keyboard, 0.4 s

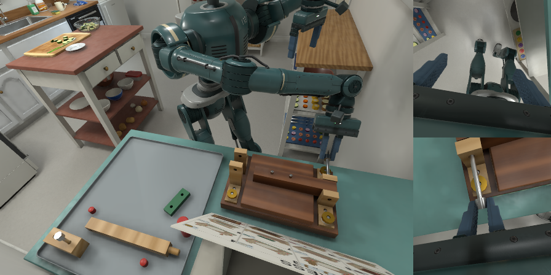R 320 523 411, -15 87 -46, -94 1 33, 17. L 306 327 735, 0 100 0, -81 0 -59, 110. Base. Camera 613, -7 70 71, 100 10 0

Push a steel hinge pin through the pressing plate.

R> a3 s9 x17
